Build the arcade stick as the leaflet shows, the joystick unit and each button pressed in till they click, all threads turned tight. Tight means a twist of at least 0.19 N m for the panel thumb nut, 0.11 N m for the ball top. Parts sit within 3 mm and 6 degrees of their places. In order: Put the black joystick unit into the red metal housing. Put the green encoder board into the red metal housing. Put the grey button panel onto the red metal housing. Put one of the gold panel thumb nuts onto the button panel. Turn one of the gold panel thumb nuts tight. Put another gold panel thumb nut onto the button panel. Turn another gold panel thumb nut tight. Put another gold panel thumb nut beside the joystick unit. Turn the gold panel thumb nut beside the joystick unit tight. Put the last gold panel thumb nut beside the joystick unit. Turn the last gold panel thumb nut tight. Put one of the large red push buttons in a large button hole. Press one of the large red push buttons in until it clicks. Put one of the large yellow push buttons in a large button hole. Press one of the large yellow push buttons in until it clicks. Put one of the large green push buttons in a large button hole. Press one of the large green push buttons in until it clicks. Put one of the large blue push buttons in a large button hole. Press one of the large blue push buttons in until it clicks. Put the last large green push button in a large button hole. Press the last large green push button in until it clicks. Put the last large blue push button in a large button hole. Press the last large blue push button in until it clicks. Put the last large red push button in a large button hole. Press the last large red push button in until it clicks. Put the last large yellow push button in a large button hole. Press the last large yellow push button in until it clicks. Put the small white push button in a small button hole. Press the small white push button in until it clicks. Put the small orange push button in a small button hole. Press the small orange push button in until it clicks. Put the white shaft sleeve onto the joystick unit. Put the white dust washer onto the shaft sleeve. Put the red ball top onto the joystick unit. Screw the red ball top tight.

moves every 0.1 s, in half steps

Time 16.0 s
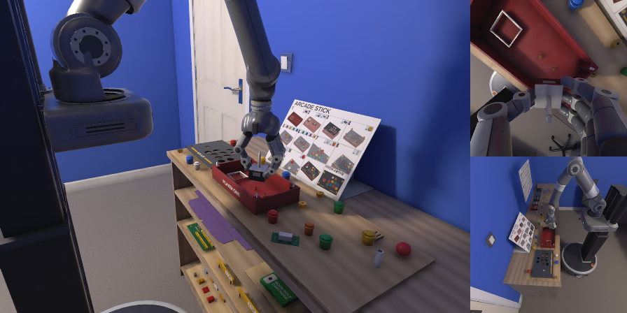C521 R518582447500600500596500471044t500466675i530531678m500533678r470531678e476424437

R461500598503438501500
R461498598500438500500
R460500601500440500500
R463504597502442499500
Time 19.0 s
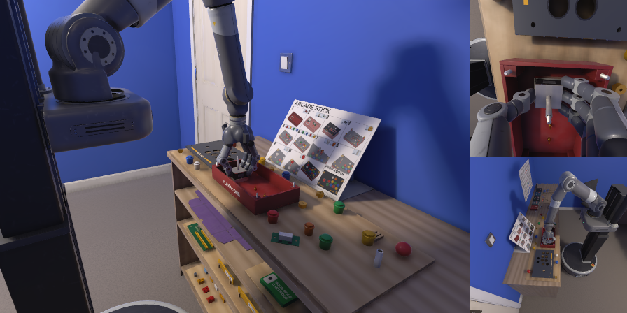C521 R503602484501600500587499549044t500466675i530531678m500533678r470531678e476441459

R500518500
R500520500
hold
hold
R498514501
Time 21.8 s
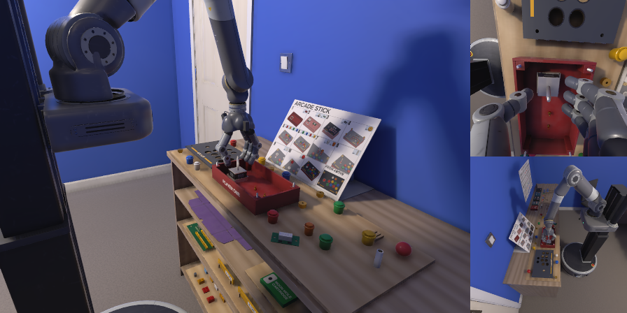C521 R503590483502600501587498549058t500458675i530539678m500540678r470539678e471432454

R514462461498528501500t500511501i500488500m500488500r500488500
R523476437498548501500t500512500i500488500m500488500r500488500
R531490416500564500500t500503500i500499500m500498500r500499500
R534498402502574499500t500510498i500495499m500495499r500495499
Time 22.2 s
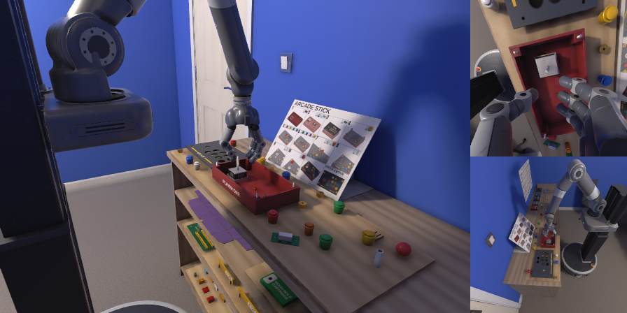C521 R507584471502600500599498517037t500468676i530528678m500529678r470528678e470426447

R537500398499580498500t500501500i500499500m500499500r500499500
R537500398499580498500t500508498i500494499m500494499r500494499
R535500399499578498500t500500501i500499500m500499500r500499500
R536500397499580498500t500504500i500498500m500498500r500498500
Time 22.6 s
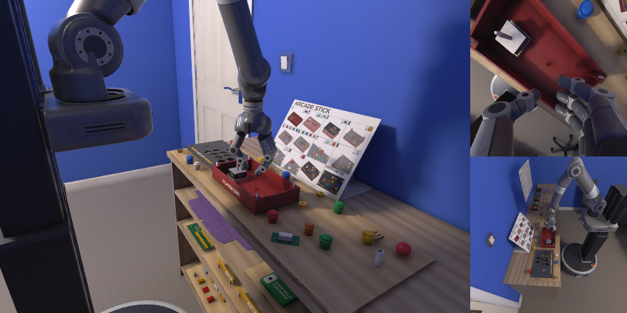C521 R515584448502600499590498457029t500473675i530525678m500525678r470525678e474425440

R537500398499580498500t500499501i500501501m500500501r500500501
R537500398497578499500
R537500398497578499500
R537504398497578499500
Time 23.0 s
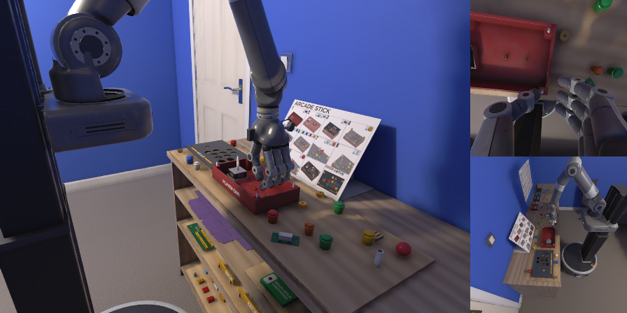C521 R524584425502600497549497413029t500473676i530526678m500525679r470525679e480426435

R536512401497576499500
R533524408497572499500
R531536416497566499500
R526542426497556499500
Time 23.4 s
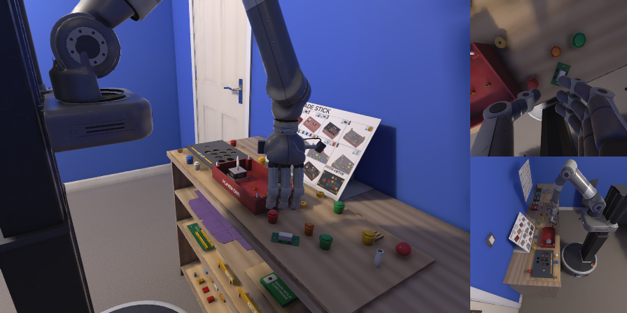C521 R531589405499600496495495400029t500473676i530526678m500525679r470525679e490434432

R519534446499538498500
R510520470499522498500
R504506491499510498500
R500502500
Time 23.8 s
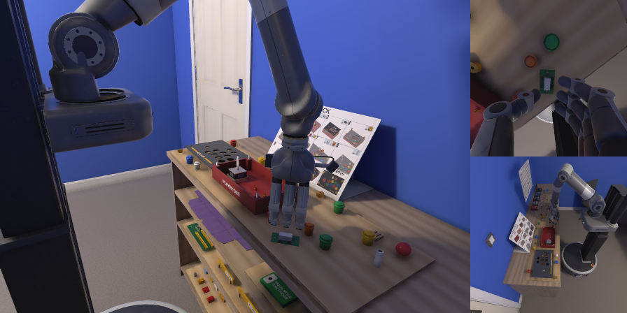C521 R534594397498600495474495404029t500473676i530526678m500525679r470525679e495440429

R500500500
hold
hold
R498508501
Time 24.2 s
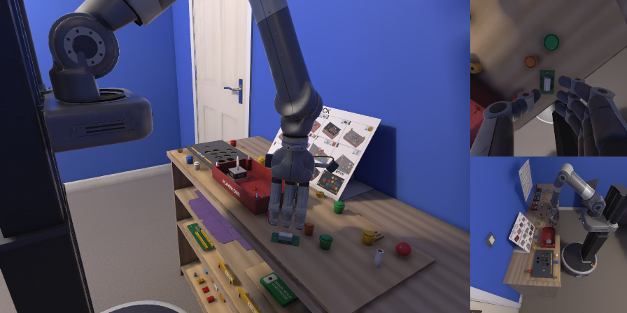C521 R534594397499600495474495404029t500473676i530526678m500525679r470525679e495439429

R498518501
R500534500e520520486
R502544499e526528482
R500546500
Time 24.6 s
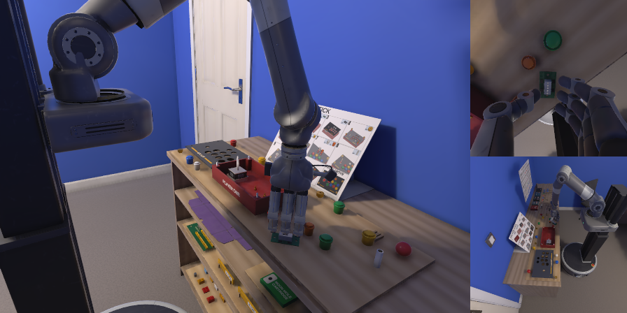C521 R534601397498600495474495404029t500473676i530526678m500525679r470525679e500444427

R501540502
R500528500
R498514501
R500504500
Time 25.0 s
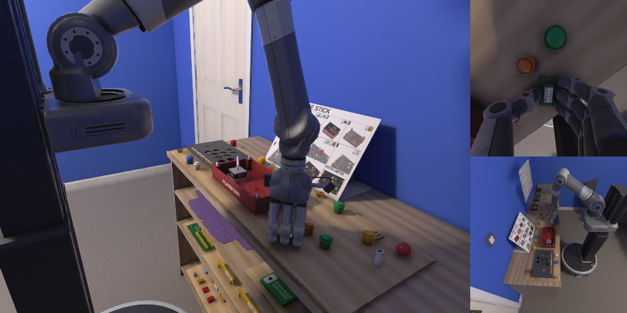C521 R534608397499600495474495403029t500473676i530526678m500525679r470525679e503449426

hold
hold
Rt500504500i500495500m500494500r500495500
Rt500505500i500489500r500494500
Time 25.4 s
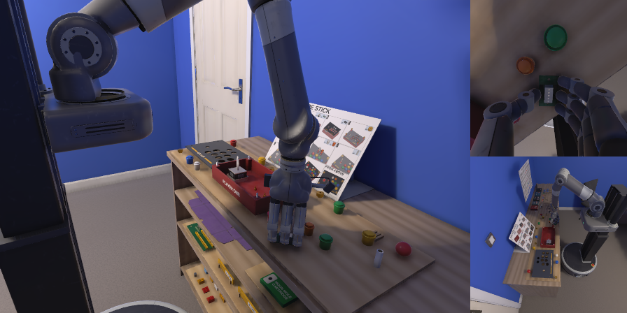C521 R534608397499600495474495403026t500474676i530524679m500523679r470523679e503448425

Rt500505500i500494500m500494500r500494500
Rt500505500i500494499m500494499r500494499
Rt500505500r500495499
Rt500505500i500497500
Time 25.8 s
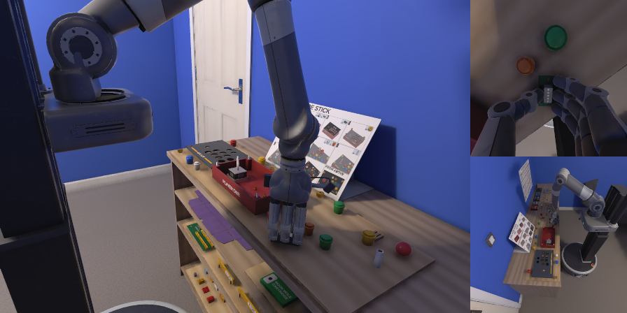C521 R534608397499600495474495403014t500479676i530516678m500517678r470516678e503448425

Rt500503499i500498500
Rt500505498i500497499m500496499r500498499
Rt500508496i500496498m500494498r500496498
Rt500507497r500497499
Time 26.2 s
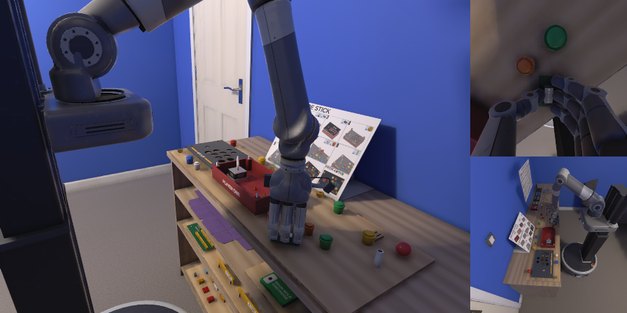C521 R534608397499600495474495403012t500482675i530513677m500517678r470513677e503448425

Rt500507497i500497499m500493498r500497499
Rr500498500
Rm500492498
R500498500500498500500
R499492503500494500500
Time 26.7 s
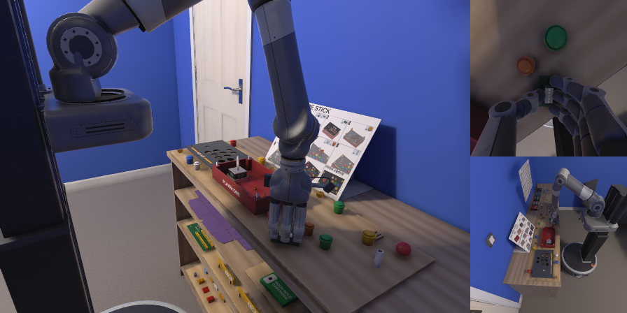C521 R534608397499600495476495403012t500482675i530511676m500517678r470511676e503448425

R497480511500488500500
R493464527500470500500
R489450544500450500500
R488442561500432500500
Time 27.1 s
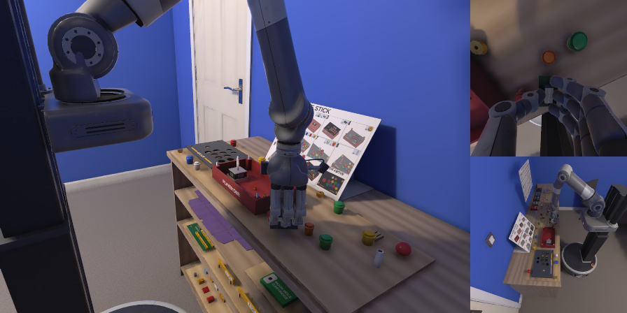C521 R533600403500600495498495400012t500482675i530511676m500517679r470511676e497441427

R484440570500420500500
R483442576500414500500
R484446575498414501500
R484456575499414503500
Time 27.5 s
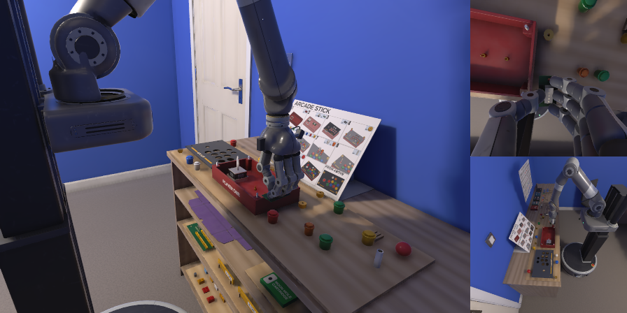C521 R529586421504600496565494424012t500482675i530511676m500517679r470511676e485429431

R483470573501414502500
R483486573501416502500t500505498m500492497
R484496575500416500500
R485502577500414500500
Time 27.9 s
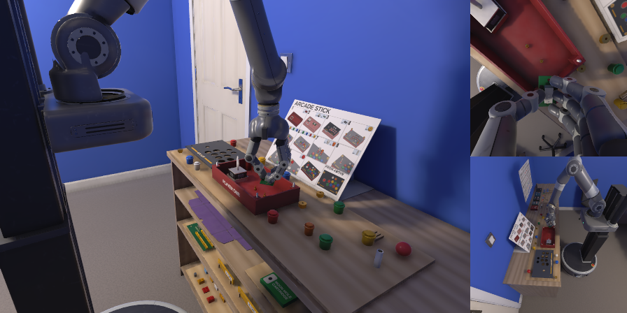C521 R525583438506600499598494480011t500482675i530511676m500517678r470511676e480425432

R484504575501416502500
R486512569501420502500
R487520564503426501500
R489522548503444501500
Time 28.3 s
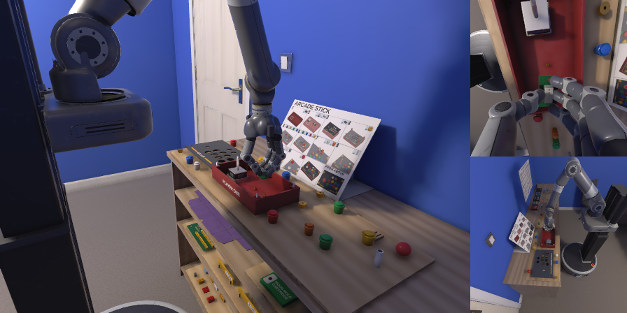C521 R522587453504600502592495538011t500482675i530511676m500517678r470511676e481427433

R494516532502464499500
R495508515500482500500
R498504504
hold
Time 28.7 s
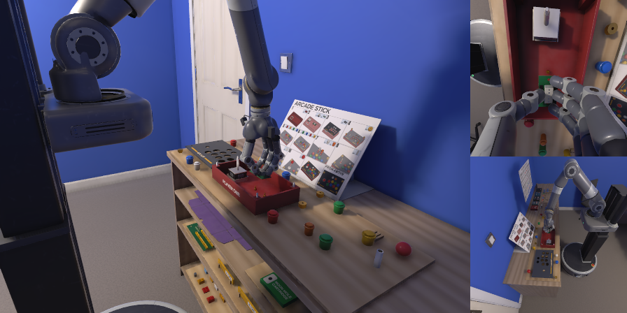C521 R521589456504600502587495549011t500482675i530511676m500517678r470511676e483429435

hold
hold
hold
R500508500
R500518500502500499500
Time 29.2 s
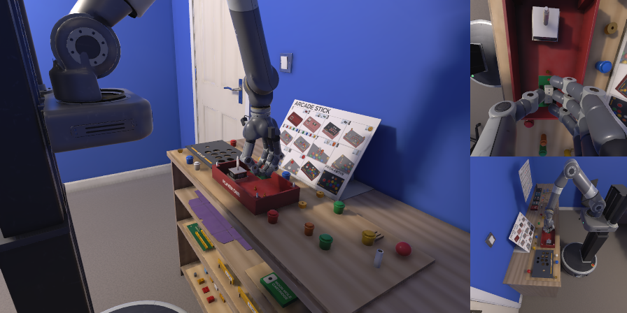C521 R521589456504600503587495549011t500482675i530511676m500517678r470511676e483430435

R500534500503502498500
R500546500m500491496
R500548500503500501500
R500542500504500500500
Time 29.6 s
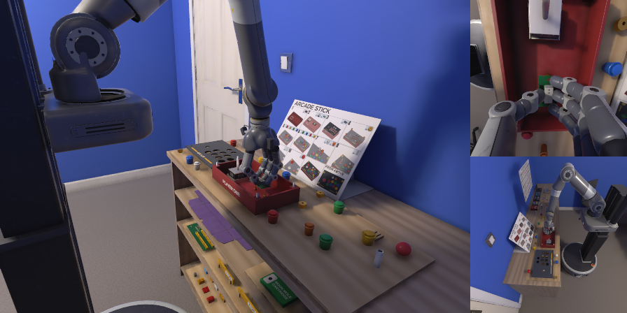C521 R521598456505600504587494548011t500482675i530511676m500516678r470511676e489436436

R499532498
R499522498
R501512502
R500508500
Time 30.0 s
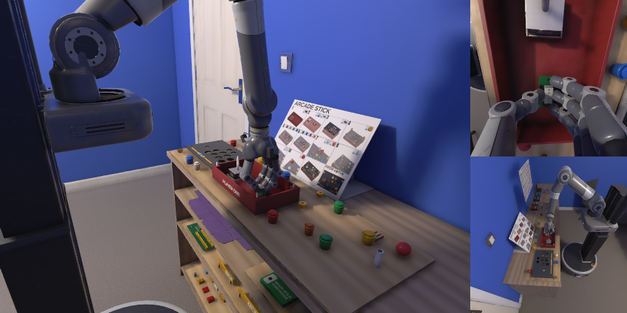C521 R521604456505600506588493548011t500482675i530511676m500516678r470511676e493440436

hold
hold
hold
Rt500503499m500495498
R500500500500498500500t500501500m500499500
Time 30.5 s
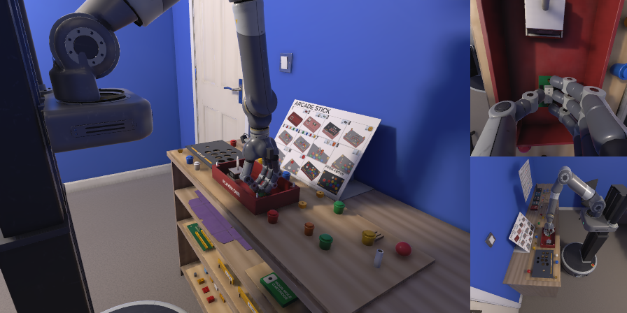C521 R521604456505600506588493548012t500482675i530511676m500517678r470511676e493441436

Rt500498500i500502500m500501500r500502500
Rt500497500i500503500m500503500r500503500
Rt500496500i500505500m500504500r500505500
Rt500496500
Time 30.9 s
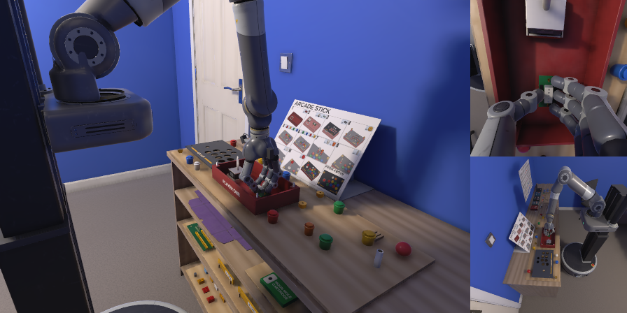C521 R521604456505600506587493549017t500479675i530513676m500520678r470514676e493441436

Rt500498500i500507501r500507501
R500496500t500498500i500506501r500506501
R500488500i500505501r500505501
R500478500t500499501i500503501m500501500r500503501
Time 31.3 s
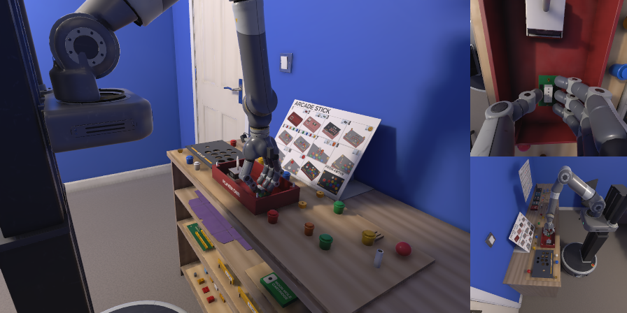C521 R521603456505600506587493549022t500476675i530520677m500522678r470520677e493440436

R500466500i500502501r500502501
R498456504t500492501i500509501m500508500r500509501
R495452515t500484500i500517500m500516499r500517500
R490450530498500501500t500476500i500522500m500521500r500522500
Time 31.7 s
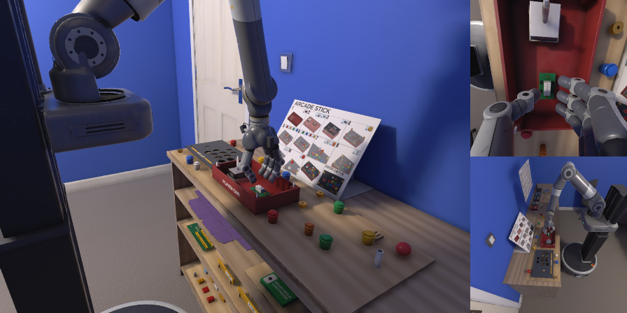C521 R521594457505600506587492549036t500470676i530529678m500529678r470529678e487433434

R484450547t500473499i500525500m500525500r500524500
R479450562t500472500i500528500m500528500r500527500
R476450568498500501500t500474500i500528500m500528500r500528500
R475454571t500475500i500525500m500523500r500523500
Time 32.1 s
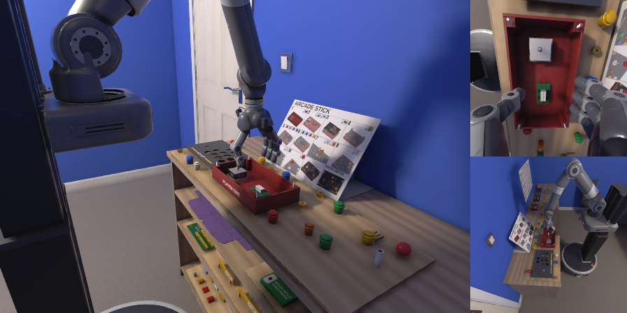C521 R516583469505600505587493549100t500439677i530562679m500562679r470561679e476426439

R477458574498500501500m500515499r500516499
R474468577498500504500t500489499
R473480579
R472492582498500501500
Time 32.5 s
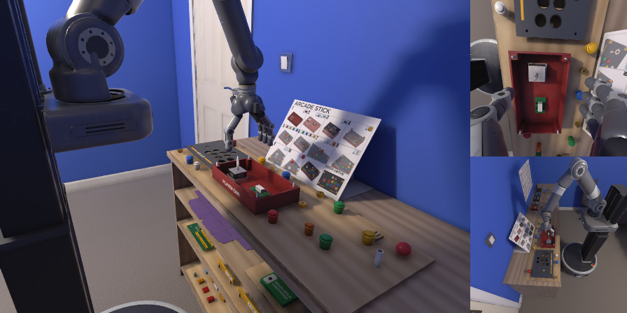C521 R511576486503600504587495548130t500422676i530577679m500576678r470577678e468425447

R472498585m500501500
R470500586498498501500
R469500584
R472500585
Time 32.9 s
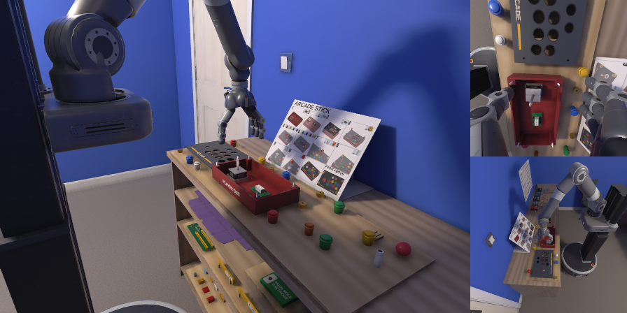C521 R504575505503600502587497549133t500421676i530577679m500577678r470577678e463429457

R472500585501500502500
R471504583499500503500
R471510580
R473522579
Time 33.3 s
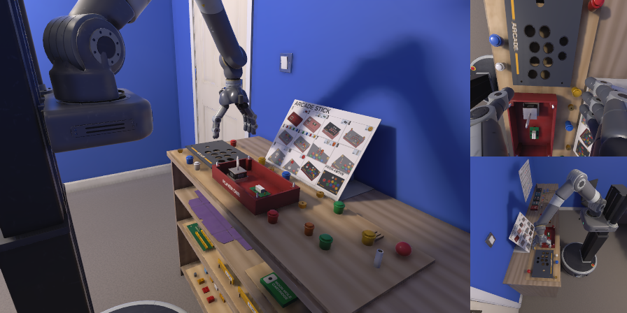C521 R498576524501600501587498549133t500421676i530577679m500577678r470577678e459436466

R475534576500500500500
R475544571
R477548570500500500500
R476548568
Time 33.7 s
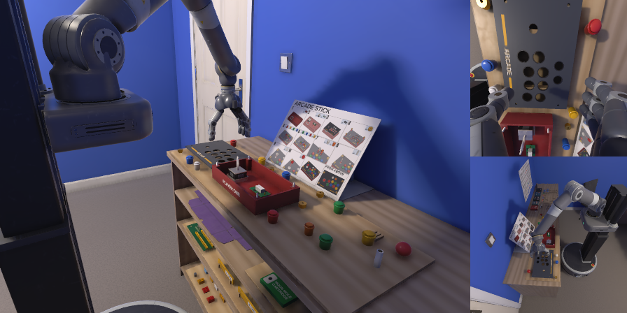C521 R493584538501600500587499549133t500421676i530577679m500577678r470577678e457448477

R476548566501500502500
R482540555
R489528539
R493514523
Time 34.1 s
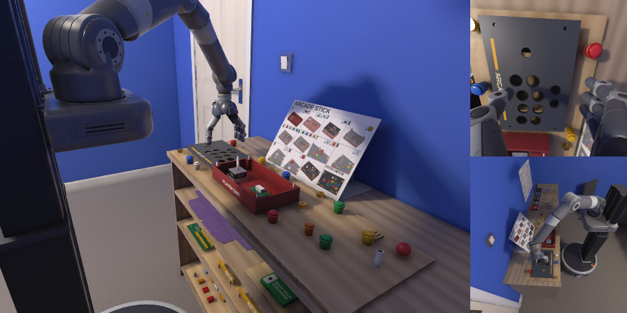C521 R488594552500600499587500549133t500421676i530577679m500577678r470577678e455461485

R496504509
hold
hold
R502500499500500500500
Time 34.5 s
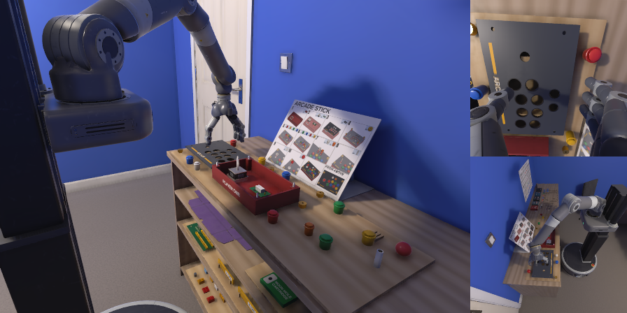C521 R487595553500600500587500549133t500421676i530577679m500577678r470577678e455462485

hold
R500502500
R497508499
R497516499
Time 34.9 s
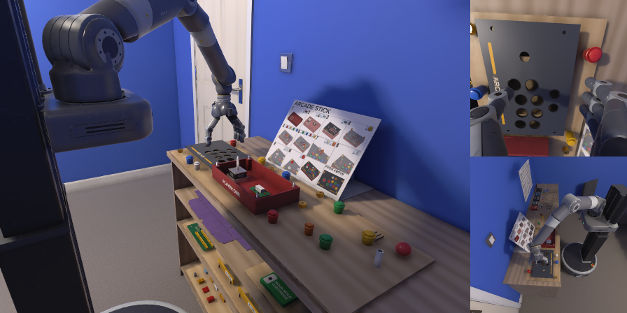C521 R487596553500600500587500549133t500421676i530577679m500577678r470577678e455463485

R497524499
R497530499
R497530499
R500526500
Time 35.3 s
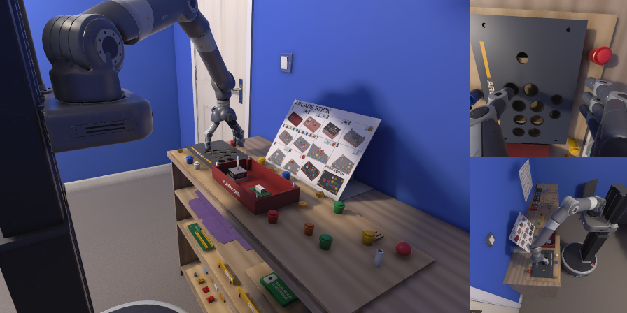C521 R487602553500600500587500549133t500421676i530577679m500577678r470577678e456467487

R500524500
R500520500
R500512500
R501506497
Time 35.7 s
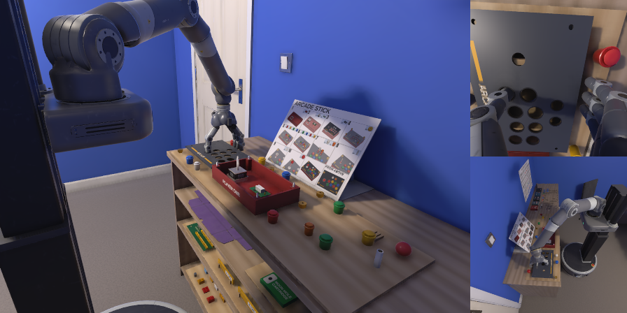C521 R487606554500600500587500549133t500421676i530577679m500577678r470577678e456470488

hold
R500500500
hold
hold
Rt500508500i500494499m500492500r500492500
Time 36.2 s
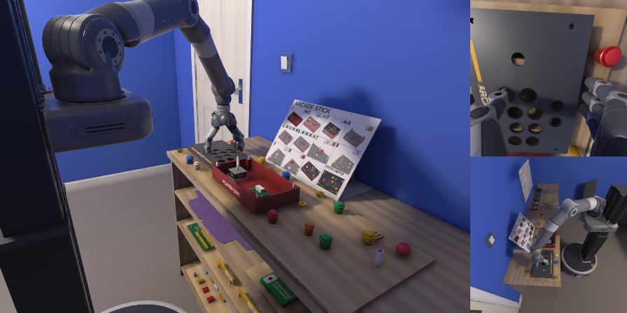C521 R487606553500600500587500549133t500421676i530577679m500577678r470577678e456470488

Rt500512500i500489499m500489500r500489500
Rt500507500i500500499m500499500r500500501
Rt500503502i500503501m500501501r500501501
Rt500512503i500497502m500495502r500495502
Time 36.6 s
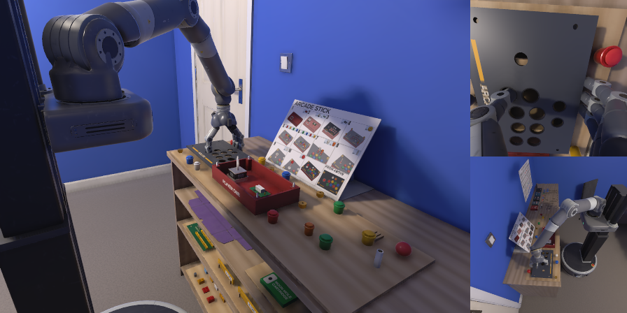C521 R487606553500600500587500549122t500427676i530574678m500573678r470573679e456470488

Rt500524502i500489502m500488502r500487501
Rt500525501i500488502m500488502r500488501
Rt500527500i500486501m500484501r500485501
hold
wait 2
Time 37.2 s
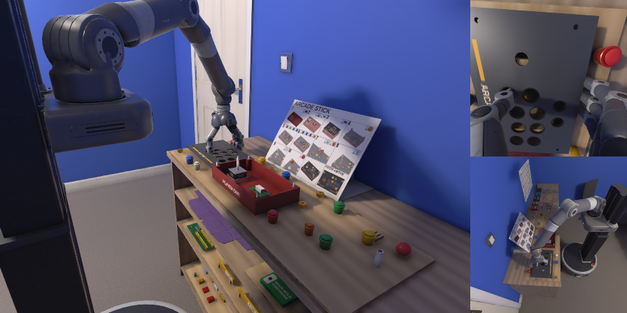C521 R487606553500600500587500549117t500430677i530570679m500570679r470570679e456470488

R500492500
R501480497
R503462493
R506446487
